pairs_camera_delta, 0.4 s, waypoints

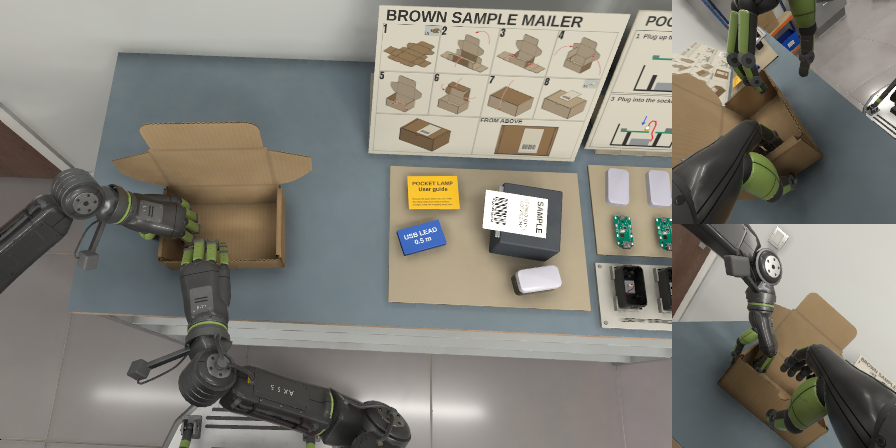R -227 82 929, -7 -19 98, -17 -97 -20, 58, tips 15 10 124, 21 83 125, 4 84 125, -13 84 121, -27 86 109. L -306 29 1027, -4 31 95, -100 -2 -3, 21, tips 15 -28 124, 21 -64 124, 4 -64 125, -13 -63 121, -27 -63 109. Base. Camera 1014, 0 -31 -95

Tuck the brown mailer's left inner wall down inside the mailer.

R: position x=-67 y=-2 z=+13 rotation rx=+0.7 ry=+0.3 rz=+1.4 grip=-1 index index_x=-1 index_y=-1 index_z=+0 middle middle_x=+0 middle_y=+0 middle_z=+0 little little_x=+0 little_y=+0 little_z=+0 | L: position x=+0 y=+0 z=+0 rotation rx=-0.1 ry=-0.1 rz=+0.0 grip=-2 thumb thumb_x=+0 thumb_y=-2 thumb_z=+0 index index_x=+0 index_y=+1 index_z=-1 middle middle_x=+0 middle_y=+1 middle_z=+0 ring ring_x=+0 ring_y=+0 ring_z=+0 little little_x=+0 little_y=+0 little_z=+0
